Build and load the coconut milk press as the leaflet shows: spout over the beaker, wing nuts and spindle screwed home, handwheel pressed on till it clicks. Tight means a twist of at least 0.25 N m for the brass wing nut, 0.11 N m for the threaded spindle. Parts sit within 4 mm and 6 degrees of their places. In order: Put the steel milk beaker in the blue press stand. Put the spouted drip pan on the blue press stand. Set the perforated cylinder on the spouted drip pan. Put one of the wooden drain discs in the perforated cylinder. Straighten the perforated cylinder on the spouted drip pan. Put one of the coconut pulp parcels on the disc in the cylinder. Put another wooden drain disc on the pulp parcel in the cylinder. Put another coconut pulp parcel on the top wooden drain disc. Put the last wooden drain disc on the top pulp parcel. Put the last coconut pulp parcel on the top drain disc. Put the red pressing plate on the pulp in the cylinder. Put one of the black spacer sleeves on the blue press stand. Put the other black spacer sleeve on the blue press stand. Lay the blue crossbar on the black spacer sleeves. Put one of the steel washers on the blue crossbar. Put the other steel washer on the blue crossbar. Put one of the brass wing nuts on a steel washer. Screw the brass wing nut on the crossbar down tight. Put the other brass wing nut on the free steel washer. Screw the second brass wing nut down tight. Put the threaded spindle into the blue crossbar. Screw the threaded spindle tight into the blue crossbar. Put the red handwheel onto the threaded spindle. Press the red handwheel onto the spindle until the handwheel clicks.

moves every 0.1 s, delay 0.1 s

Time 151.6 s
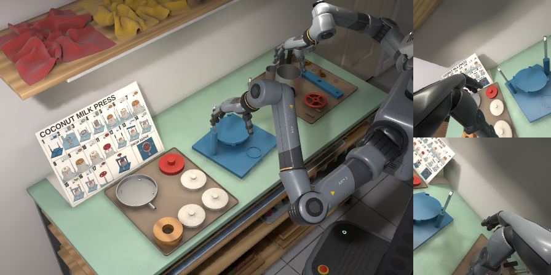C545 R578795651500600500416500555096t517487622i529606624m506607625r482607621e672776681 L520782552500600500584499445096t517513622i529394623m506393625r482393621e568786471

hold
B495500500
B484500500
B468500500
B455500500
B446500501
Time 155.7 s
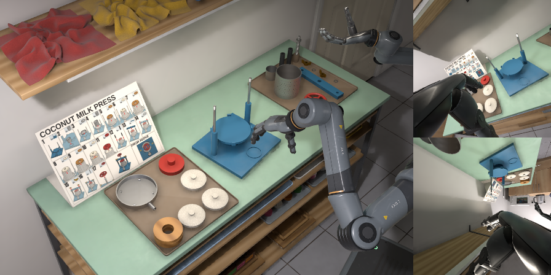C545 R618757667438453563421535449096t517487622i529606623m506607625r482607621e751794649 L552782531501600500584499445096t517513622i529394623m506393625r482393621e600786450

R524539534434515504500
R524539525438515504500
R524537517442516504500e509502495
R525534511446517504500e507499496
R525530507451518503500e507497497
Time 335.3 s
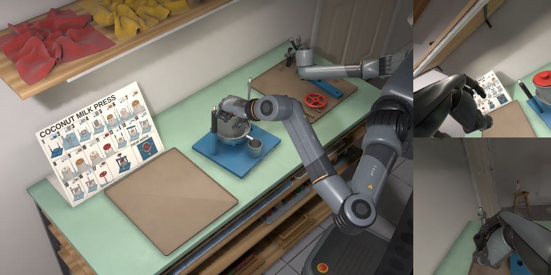C545 R594843738449565557575501566032t517522624i526571624m506571624r487540567e679802658 L514768542473594520576533445024t517482624i526426625m506456575r487460566e594768453

Rt500505500
Rt500505500i500496500m500495500
Rt500504500i500496500m500495500
Rt500504500i500496500m500495500
Rt500505500i500496500m500495500
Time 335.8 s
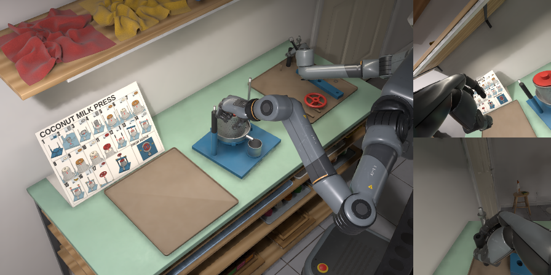C545 R594843738449565557575501566019t517529624i525565624m506564625r487540567e679802658 L514767542473594520576533445024t517482624i526426625m506456575r487460566e594768453

Rt500500499i500496500m500501500
Rt500502499i500501500m500499499
Rt501509497i500498499m500496498r500500499
Rt501517496i500495498m500492497r500500497
Rt501515496i499494498
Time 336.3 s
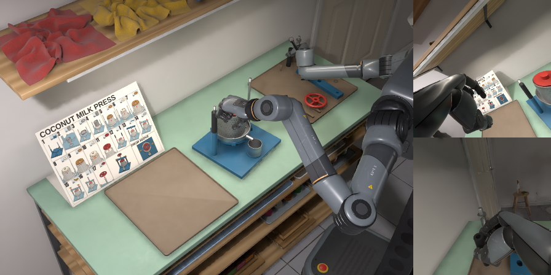C545 R594843738449565557575501566016t517531623i525563624m506563624r487540566e679802658 L514767542473594520576533445024t517482624i526426625m506456575r487460566e594768453

Ri499494498m500492497r500500497
Rr500500497
Rr500500497
Rr500500497
hold
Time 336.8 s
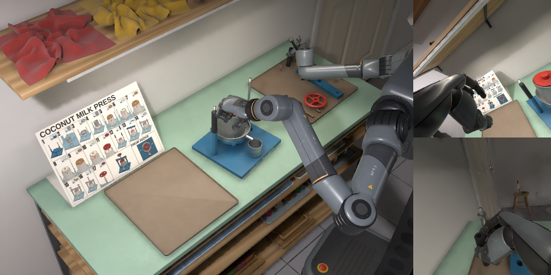C545 R594843738449565557575501566014t517532623i525563624m506563624r487540561e679802658 L514767542473594520576533445024t517482624i526426625m506456575r487460566e594768453

R500499500r500501497
R500496500
R500492500
R501486500r500501498
R500481500e505495506
